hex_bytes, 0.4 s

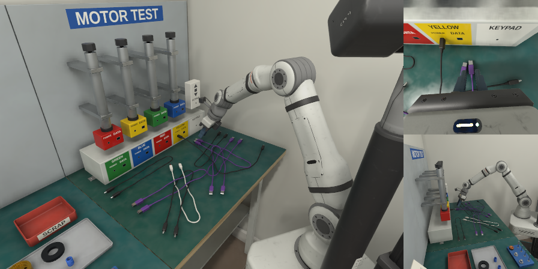R 2 567 1010, -41 88 25, 54 0 84, 20. Base. Camera 616, 0 49 87, 100 0 0

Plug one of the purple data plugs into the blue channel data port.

6FC8188FF800800800D16800800800
